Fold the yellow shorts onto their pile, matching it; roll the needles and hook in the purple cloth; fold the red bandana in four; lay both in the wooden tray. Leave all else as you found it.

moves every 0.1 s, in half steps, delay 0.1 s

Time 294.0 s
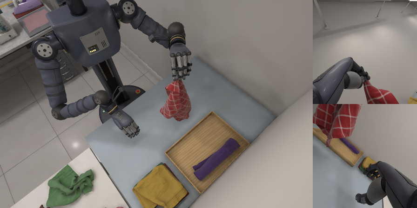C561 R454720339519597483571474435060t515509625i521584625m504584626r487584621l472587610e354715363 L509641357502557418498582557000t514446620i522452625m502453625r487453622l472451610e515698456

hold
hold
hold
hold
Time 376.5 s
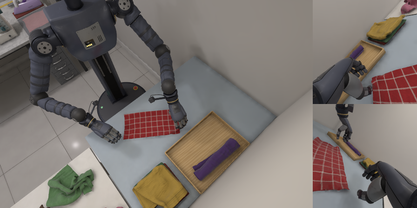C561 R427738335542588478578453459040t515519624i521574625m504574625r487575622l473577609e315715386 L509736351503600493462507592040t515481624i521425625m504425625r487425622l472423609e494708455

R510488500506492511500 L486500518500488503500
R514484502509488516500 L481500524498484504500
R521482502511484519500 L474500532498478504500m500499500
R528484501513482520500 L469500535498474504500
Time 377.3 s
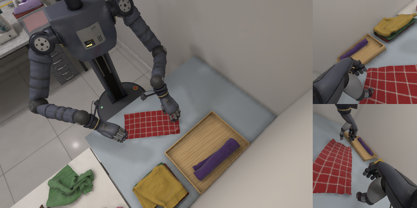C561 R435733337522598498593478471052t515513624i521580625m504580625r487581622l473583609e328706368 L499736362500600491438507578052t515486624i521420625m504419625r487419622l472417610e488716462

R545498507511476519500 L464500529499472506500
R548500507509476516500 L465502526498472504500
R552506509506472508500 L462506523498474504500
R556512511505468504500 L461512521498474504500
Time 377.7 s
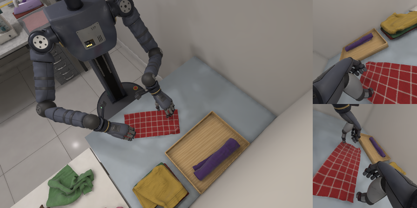C561 R444733338507599510599495486052t515513624i521580625m504580625r487581622l473583609e344702361 L491736368498599489423506564052t515486624i521420625m504419625r487419622l472417610e482721464

R561520512504468502500 L460518520498472504500e467516502
R566526511504468502500 L460520517496472505500e478510501
R571532512504468502500 L459524515496472505500e483506500
R575536514504468502500 L460528512498472504500e474510499
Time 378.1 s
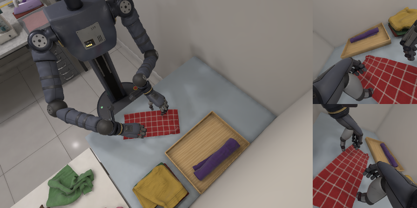C561 R457737341501599514599497511052t515513624i521580625m504580625r487581622l473583609e361699360 L483740372497599486411504546052t515486624i521420625m504419625r487419622l472417610e475724464

R570536513501472502500 L463526510498476504500
R557532510501476502500 L469522508498480504500
R539522506500484500500 L476514505500486503500
R524514505500492500500 L485510503498492501500
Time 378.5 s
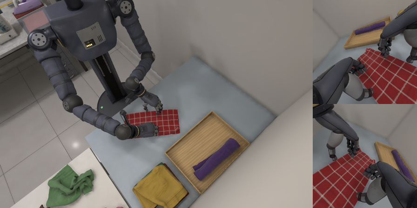C561 R472745344496599517595498532052t515513624i521580625m504580625r487581622l473583609e383694364 L475745374497599483404502529052t515486624i521420625m504419625r487419622l472417610e469726464

R508508501500496500500
L497502500500500500500
hold
L500500500
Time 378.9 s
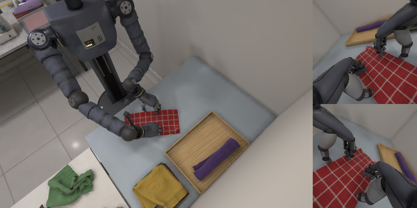C561 R475746345495598517593498536052t515513624i521580625m504580625r487581622l473583609e389691366 L473746374497598482403502526052t515486624i521420625m504419625r487419622l472417610e467727464

R500502500
R500504500 L501504502
R500508500 L501508502
R500514503 L500514500
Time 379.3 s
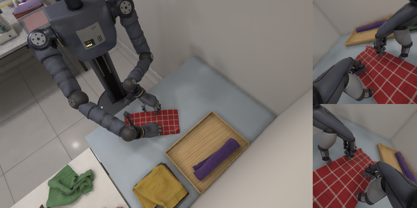C561 R475747345495599517593498536052t515513624i521580625m504580625r487581622l473583609e389691366 L473747374497598483403502526052t515486624i521420625m504419625r487419622l472417610e467727464

R500518503500500497500 L498518501500500497500
R498520501 L498520501
R498520501 L500520503
R500520503 L500520503
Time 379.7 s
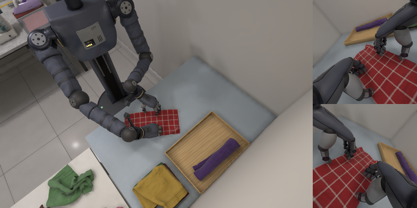C561 R475750345497599517593497536052t515513624i521580625m504580625r487581622l473583609e390692367 L473750375498598483403503526052t515486624i521420625m504419625r487419622l472417610e466728465

R501520502499500498500 L500520503500500497500
R500516500 L498516501
R498512501 L498512501
R498506501502500499500
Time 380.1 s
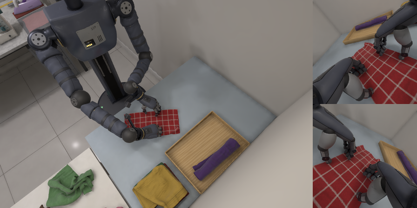C561 R475754345497599516593496536052t515513624i521580625m504580625r487581622l473583609e391693368 L473754375500599483403504526052t515486624i521420625m504419625r487419622l472417610e465728467

hold
hold
Rt500505500i500496500m500496500r500496500l500497500 Lt500496500i500504500m500504500r500504500l500503500
Rt500506500i500495500r500495500l500496500 Lt500495500i500505500m500505500r500505500l500504500
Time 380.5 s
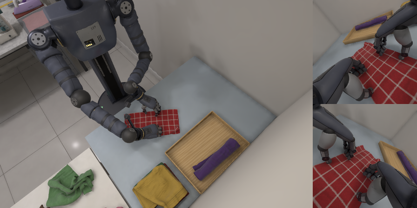C561 R475754346498599517593496536052t515513624i521580625m504580625r487581622l473583609e391693369 L473754375499599483403504526051t515486624i521420625m504419625r487419622l472417610e465728467

Ri500495500m500496500r500495500l500496500 Li500505500m500505500r500505500
Rt500505500i500495500m500496500r500495500l500496500 Lt499496500i500505500m500505500r500505500l500504500
Ri500495500m500496500r500495500l500496500 Lt499496500i500505500m500505500r500505500l500504500
Rt499504500i500495500m500496500r500495500l500496500 Li500505500m500505500r500505500
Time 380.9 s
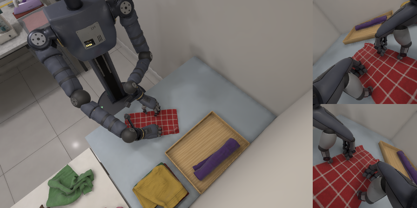C561 R475754346498599517593496536043t516518624i521575625m504576625r487575622l473578609e391693369 L473754375499599483403504526042t516482624i521425625m504425625r487425622l472422610e465728467

Rt499504500i500495500m500496500r500495500l500496500 Lt499496500i500505500m500505500r500505500l500504500
Rt499504500i500495500m500496500r500495500l500496500 Li500505500m500505500r500505500l500504500
Rt499504500i500495500m500496500r500495500l500495500 Lt500496500i500505500m500505500r500505500l500504500
Rt499504500i500495500m500496500r500495500l500495500 Lt500496500i500505500m500505500r500505500l500505500
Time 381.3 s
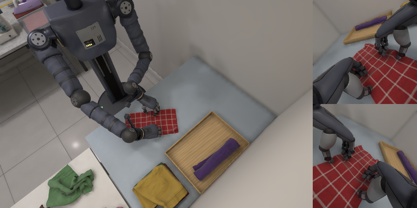C561 R475754346498599517593496536034t516521624i521568625m504571625r487569622l472573609e391693369 L473754375500598483403504526033t515479624i521432625m504430625r487431622l472427610e465728467

Rt499504500i500495500m500496500r500495500l500495500 Lt500496500i500506500m500505500r500505500l500505500
Rt499505500i500495500m500496500r500494500l500495500 Lt500496500i500506500m500505500r500505500l500505500
Rt499505500i500495500m499496500r500494500l500495500 Lt499496500i500506500m500505500r500505500l500506500
Rt499505500i500495500m499496500r500494500l500494500 Lt499496500i500506500m500505500r500505500l500506500
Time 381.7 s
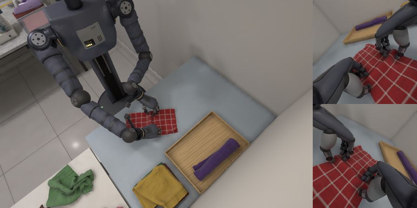C561 R475754346498599517593496536025t516524624i521562626m505567625r487563622l472567609e391693369 L473754375500598483403504526023t516476624i521439626m504436625r487438622l472433610e465728467

Rt500505500i500494500m500496501r500494500l500494500 Lt499495500i500506500m500505500r500505500l500506500
Rt500505500i500494500m500496501r500494500l500494500 Lt500495500i500506500m500505500r500505500l501506500
Rt500505500i500494500m500496500r500494500l500494500 Lt500495500i500506500m499505500r500506500l501506500
Rt500505500i500494500m500495500r500493499l500494500 Lt500495500i500507499m499505500r500506500l500506500
